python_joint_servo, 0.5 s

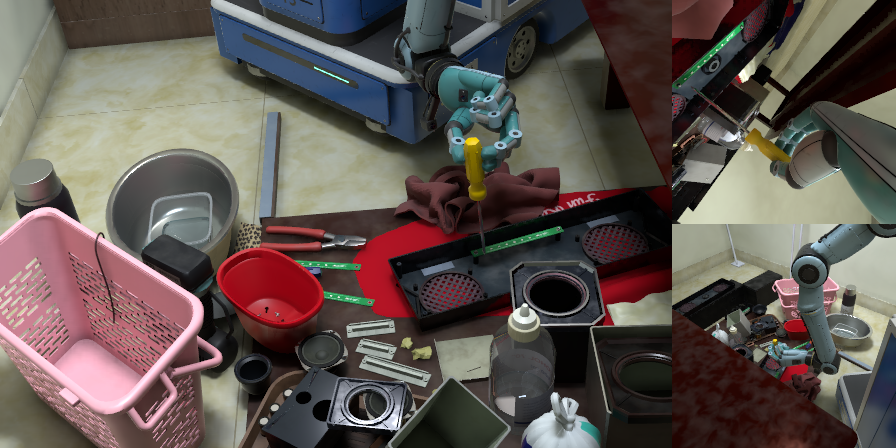R joints -71 90 32 76 5 -108 -90, 503 529 230, 88 48 1, -48 88 -2, 17, tips 20 39 148, 28 74 149, 8 72 149, -12 51 66, -26 49 61. Camera 1322 1165 1002, -50 -58 -65, -70 71 -10
arm.servo_j([-1.234, 1.576, 0.563, 1.322, 0.095, -1.885, -1.569])
arm.gripper.move(0.017)
arm.move_thumb(0.020, 0.039, 0.148)
arm.move_index(0.028, 0.074, 0.149)
arm.move_middle(0.008, 0.072, 0.149)
arm.move_ring(-0.012, 0.051, 0.066)
arm.move_little(-0.026, 0.049, 0.061)

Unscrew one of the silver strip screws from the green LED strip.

arm.servo_j([-1.545, 1.594, 0.476, 1.203, 0.966, -1.650, -1.488])
arm.gripper.move(0.002)
arm.move_thumb(0.021, 0.069, 0.136)
arm.move_index(0.025, 0.055, 0.142)
arm.move_middle(0.007, 0.059, 0.143)
arm.move_ring(-0.012, 0.052, 0.066)
arm.move_little(-0.025, 0.049, 0.062)
